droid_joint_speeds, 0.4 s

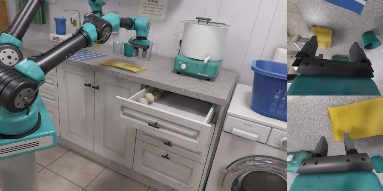R joints -33 72 33 -17 87 5, 752 140 1017, -1 -1 -100, -51 86 0, 47. L joints 14 27 72 -6 73 -73, 628 508 1122, 12 -21 -97, 86 51 -1, 92. Camera 11 -1024 1325, 52 76 -39, 84 -53 10

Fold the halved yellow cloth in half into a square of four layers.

[0.06, 0.11, -0.09, 0.16, -0.07, -0.06, 0.50, 0.00, 0.00, 0.00, 0.00, 0.00, 0.00, 0.02]
